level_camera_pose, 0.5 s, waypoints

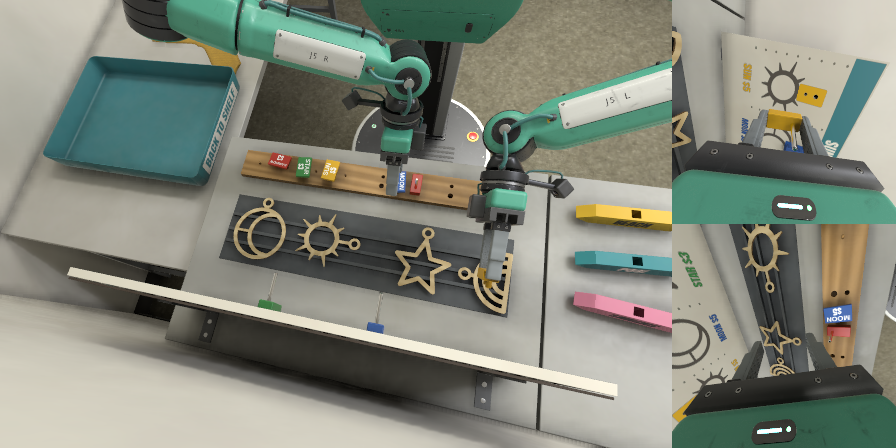R 21 665 318, -10 89 -44, 19 45 87, 63. L 158 605 121, -19 30 -93, -5 -95 -30, 47. Base. Camera 837, -13 94 32, 99 14 0
R505666330490589456519545587063 L539651280481530407495405470047 B500500500

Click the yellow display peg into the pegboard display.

R518676339498600491520509597063 L538646265480500402501400499037
